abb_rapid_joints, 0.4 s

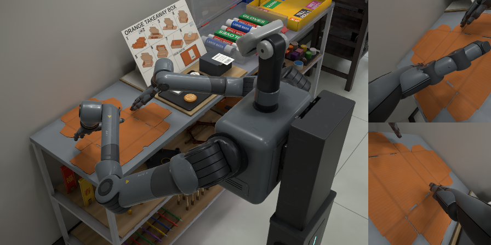R joints 40 35 -37 88 41 -79 27, 637 -167 845, -25 -6 -97, 94 22 -26, 28, tips 58 103 74, 33 143 97, 6 153 101, -22 144 97. L joints 46 39 -44 89 48 -78 31, 642 146 869, -25 7 -96, -93 24 26, 96, tips 124 -4 34, 34 -144 95, 6 -153 101, -22 -144 97. Torso joints 639. Base. Camera -380 865 2002, 49 -59 -65, -78 -62 -2
T_ROB_R: MoveAbsJ [39.5,35.1,-37.5,88.1,41.5,-79.3,27.2], vmax, fine, tool0;
T_ROB_R: g_MoveTo 28.3;
T_ROB_R: Set_thumb [58.4,103.1,73.6];
T_ROB_R: Set_index [33.3,142.8,96.5];
T_ROB_R: Set_middle [5.6,153.0,101.1];
T_ROB_R: Set_ring [-21.9,144.2,97.1];
T_ROB_L: MoveAbsJ [46.3,38.8,-44.4,88.9,47.8,-78.4,31.4], vmax, fine, tool0;
T_ROB_L: g_MoveTo 96.0;
T_ROB_L: Set_thumb [124.2,-4.1,33.9];
T_ROB_L: Set_index [33.5,-144.4,94.8];
T_ROB_L: Set_middle [5.6,-153.0,101.1];
T_ROB_L: Set_ring [-21.9,-144.2,96.7];
Set_torso [638.9];
Set_base [0.0,0.0,0.0];

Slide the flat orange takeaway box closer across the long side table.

T_ROB_R: g_MoveTo 27.8;
T_ROB_R: Set_thumb [58.2,103.1,73.6];
T_ROB_R: Set_index [33.7,142.9,96.5];
T_ROB_R: Set_ring [-21.6,143.6,97.3];
T_ROB_L: MoveAbsJ [44.8,37.8,-45.5,87.3,45.9,-75.4,31.2], vmax, fine, tool0;
T_ROB_L: Set_thumb [124.2,-3.9,33.6];
T_ROB_L: Set_index [33.9,-144.4,94.8];
T_ROB_L: Set_middle [5.6,-152.5,101.3];
T_ROB_L: Set_ring [-21.5,-144.2,96.7];
